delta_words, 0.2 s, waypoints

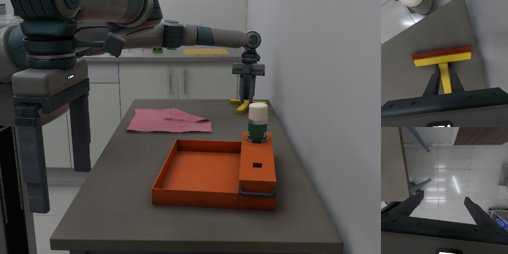R -183 271 617, 0 100 0, -18 0 -98, 128. L 228 487 1899, -7 98 -19, 94 0 -34, 26. Base. Camera 504, 0 30 96, 100 0 0

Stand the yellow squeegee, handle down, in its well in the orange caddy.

R down 1 near 1 tipaway 0 L up 12 near 1 cw 1 close 26 B500500500
